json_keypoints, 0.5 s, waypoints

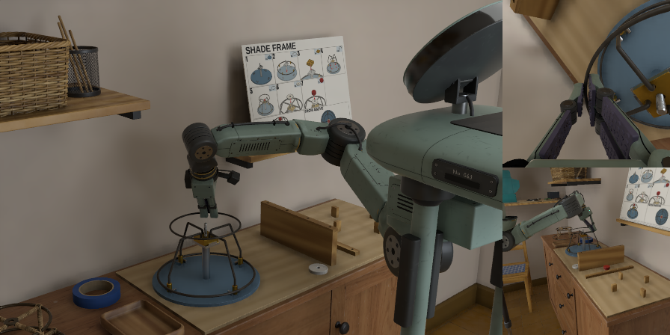R 744 196 169, 40 -32 -86, -68 52 -51, 6. Camera -608 977 761, 79 -53 -29, -56 -83 1
{"arm": {"points": [695.8, 234.3, 272.2, 752.5, 188.8, 175.8, 734.6, 202.5, 162.4]}}

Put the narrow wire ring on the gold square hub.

{"arm": {"points": [695.3, 236.0, 270.6, 749.8, 192.6, 172.3, 736.0, 203.1, 162.1]}}
